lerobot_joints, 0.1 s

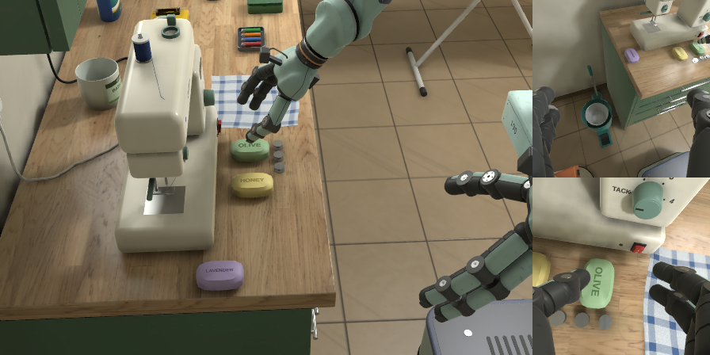R joints -40 44 -43 110 60 -1 34, 720 -190 77, 61 -7 -79, 4 -99 12, 74, tips 0 -49 177, 15 47 178, -15 47 178. L joints -7 -20 -25 133 12 29 24, 477 342 284, 69 -29 -66, -31 -95 9, 152, tips 0 92 177, 15 -91 178, -15 -91 178. Torso joints 539. Camera 703 876 891, 0 -73 -68, -100 3 -3
{"right_j1.pos": -40.0, "right_j2.pos": 44.3, "right_j3.pos": -43.0, "right_j4.pos": 110.4, "right_j5.pos": 59.6, "right_j6.pos": -1.0, "right_j7.pos": 34.3, "right_grip.pos": 49, "right_thumb_x.pos": 0.0, "right_thumb_y.pos": -49.5, "right_thumb_z.pos": 176.7, "right_index_x.pos": 15.2, "right_index_y.pos": 47.3, "right_index_z.pos": 178.0, "right_middle_x.pos": -15.2, "right_middle_y.pos": 47.2, "right_middle_z.pos": 178.0, "left_j1.pos": -6.7, "left_j2.pos": -20.1, "left_j3.pos": -25.0, "left_j4.pos": 133.4, "left_j5.pos": 12.2, "left_j6.pos": 29.3, "left_j7.pos": 23.7, "left_grip.pos": 100, "left_thumb_x.pos": 0.0, "left_thumb_y.pos": 92.1, "left_thumb_z.pos": 176.5, "left_index_x.pos": 15.2, "left_index_y.pos": -90.6, "left_index_z.pos": 178.0, "left_middle_x.pos": -15.2, "left_middle_y.pos": -90.6, "left_middle_z.pos": 178.0, "t1.pos": 539.0}

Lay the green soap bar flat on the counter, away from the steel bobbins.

{"right_j1.pos": -40.3, "right_j2.pos": 44.3, "right_j3.pos": -43.3, "right_j4.pos": 110.4, "right_j5.pos": 59.7, "right_j6.pos": -0.8, "right_j7.pos": 34.3, "right_grip.pos": 49, "right_thumb_x.pos": 0.0, "right_thumb_y.pos": -50.1, "right_thumb_z.pos": 176.7, "right_index_x.pos": 15.2, "right_index_y.pos": 48.1, "right_index_z.pos": 178.0, "right_middle_x.pos": -15.2, "right_middle_y.pos": 48.1, "right_middle_z.pos": 178.0, "left_j1.pos": -6.7, "left_j2.pos": -20.1, "left_j3.pos": -25.1, "left_j4.pos": 133.4, "left_j5.pos": 12.2, "left_j6.pos": 29.3, "left_j7.pos": 23.6, "left_grip.pos": 100, "left_thumb_x.pos": 0.0, "left_thumb_y.pos": 92.1, "left_thumb_z.pos": 176.5, "left_index_x.pos": 15.2, "left_index_y.pos": -90.7, "left_index_z.pos": 178.0, "left_middle_x.pos": -15.2, "left_middle_y.pos": -90.7, "left_middle_z.pos": 178.0, "t1.pos": 539.0}
